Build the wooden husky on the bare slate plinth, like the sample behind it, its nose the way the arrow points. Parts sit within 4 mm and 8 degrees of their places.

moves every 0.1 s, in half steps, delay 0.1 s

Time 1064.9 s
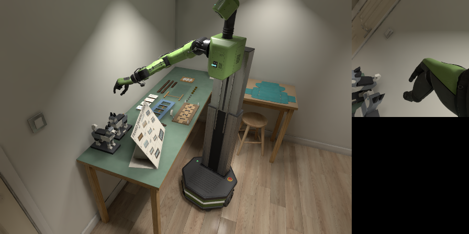C535 R401676576450587500418453468018t515523625i515570626m506543574r490540567e479646650

R555488462509462506500
R554492464511462506500
R554496468511462506500
R553498470511464504500
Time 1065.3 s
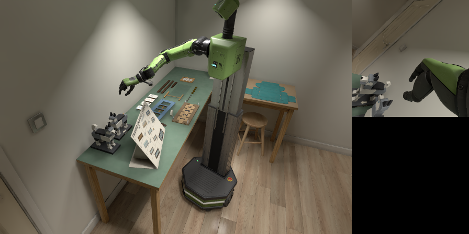C535 R412674568447584492433452444019t515523625i515570626m506543575r490540567e478638656

R548500473511464504500
R541504478513462505500
R530506482513462505500
R524506484513464505500
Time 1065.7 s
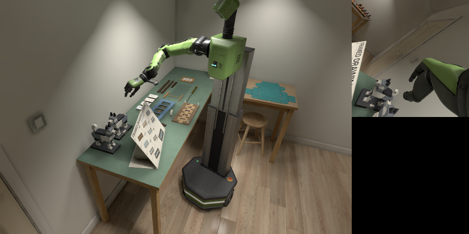C535 R421674563446583485453456423019t515523625i515570626m506543575r490540567e476629659

R517506489513464505500
R510506490515464507500
R506506493515464507500
R503506496515464507500
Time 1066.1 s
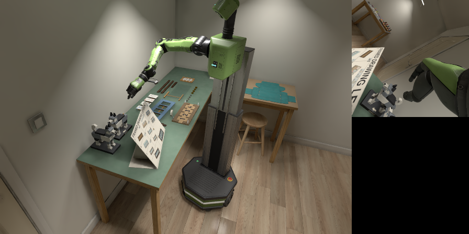C535 R425675560447582479480464409019t515523625i515570626m506543575r490540567e471616658

R502506498515464505500
R502506500515466505500
R502504500515466505500
R504502501515464505500
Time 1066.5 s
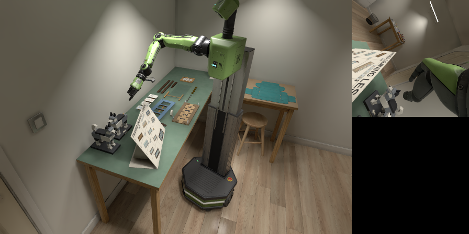C535 R425677560449582475503473404019t515523625i515570626m506543575r490540567e468608656

R506502501516464503500
R507502504514464501500
R509500504514464501500
R511500504514464501500
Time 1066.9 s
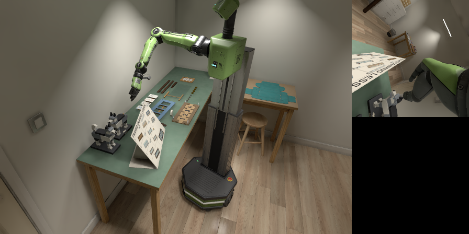C535 R426677560454584471529484406019t515523625i515570626m506543575r490540567e465598650

R511498504514462501500
R513496505513462499500
R513494505513464497500
R515494505513464497500
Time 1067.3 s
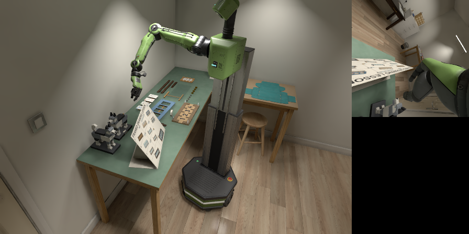C535 R429677561463587468554492416019t515523625i515570626m506543575r490540567e462590643

R517492508513464497500
R517490508513464495500
R519488508514464493500
R519486506514464493500
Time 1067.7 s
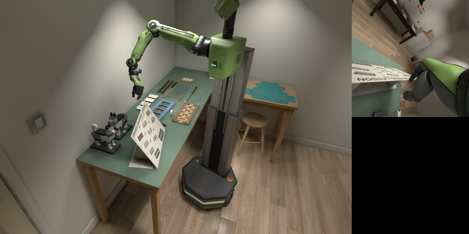C535 R433675562474591468574498433019t515523625i515570626m506543575r490540567e460583634

R521484506514464493500
R521482506512464490500
R521480506513464488500
R520480504513466488500
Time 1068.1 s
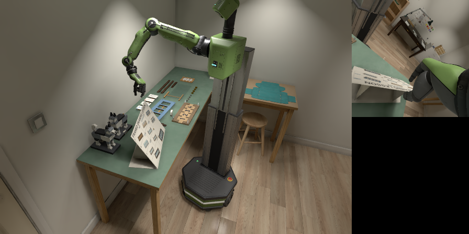C535 R438672564488595471589498455019t515523625i515570626m506543575r490540567e459578623

R512486502507478493500
R506496501
hold
hold
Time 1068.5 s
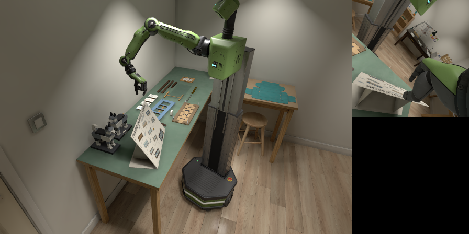C535 R440670564496597475594496467019t515523625i515570626m506543575r490540567e458576616

hold
hold
R510488500505486495500
R518478502510474490500
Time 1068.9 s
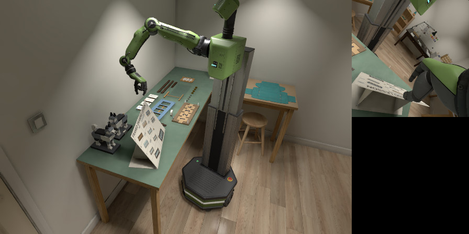C535 R441669565498597476595495470019t515523625i515570626m506543575r490540567e458575614

R516480499510474490500
R513486499507482493500
hold
R502498502500498498500
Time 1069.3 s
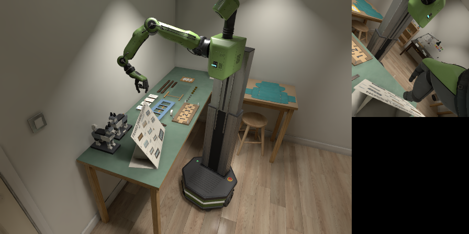C535 R444666565506598481598491483019t515523625i515570626m506543575r490540567e459574608

R501498504
hold
hold
B494500498
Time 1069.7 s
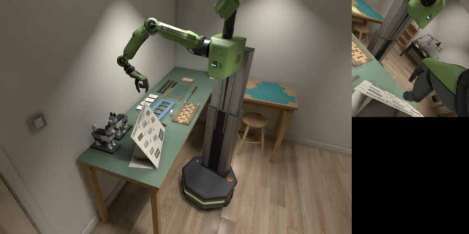C535 R444666566507598481598490484019t515523625i515570626m506543575r490540567e459574607

B483500495
B470500491
B459500488
B449501485
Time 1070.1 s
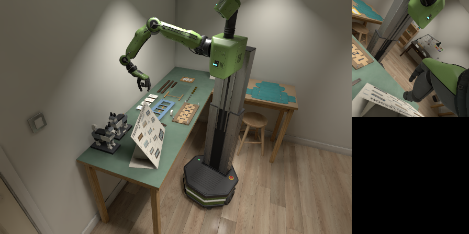C535 R448666573507598482598490482019t515523625i515570626m506543575r490540567e463574614

B442501483
B437501482
B434501482
B433501481
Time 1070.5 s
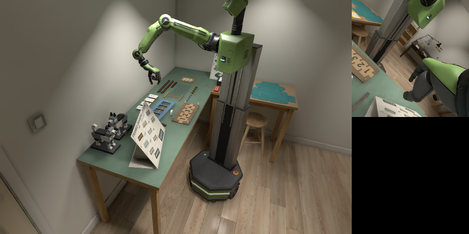C535 R464666601506598481597490477019t515523625i515570626m506543575r490540567e479574638

B435501482
B440501483
B446501485
B455501488
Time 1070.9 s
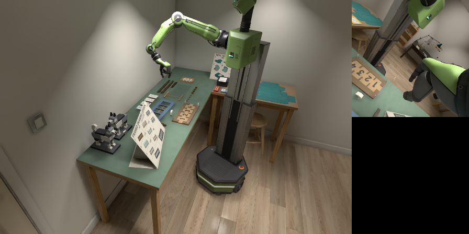C535 R482665629504598480595490472019t515523625i515570626m506543575r490540567e498574665

B466500491
B477500494
B489500497
hold
